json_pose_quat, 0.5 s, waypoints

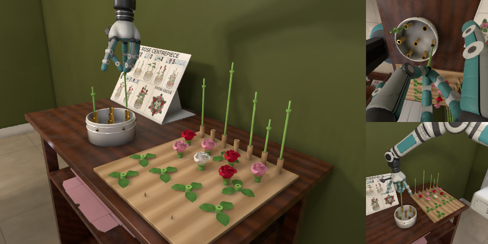R 606 347 238, -12 -10 -99, 65 -76 0, 1, tips 0 -9 146, 93 -30 143, 6 7 147, -5 6 147, -94 -30 143. Base. Camera 135 -471 418, 63 69 -37, 75 -66 3
{"arm": {"position": [0.606, 0.347, 0.238], "rotation": [0.028, 0.936, 0.342, -0.075], "gripper": 0.001, "thumb": [0.000, -0.009, 0.146], "index": [0.093, -0.030, 0.143], "middle": [0.006, 0.007, 0.147], "ring": [-0.005, 0.006, 0.147], "little": [-0.094, -0.030, 0.143]}, "base": [0.000, 0.000, 0.000]}

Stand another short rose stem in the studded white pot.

{"arm": {"position": [0.605, 0.345, 0.223], "rotation": [0.028, 0.936, 0.343, -0.075], "gripper": 0.000, "thumb": [0.000, -0.006, 0.144], "index": [0.097, -0.031, 0.141], "middle": [0.003, 0.001, 0.144], "ring": [-0.004, 0.003, 0.145], "little": [-0.096, -0.032, 0.141]}}
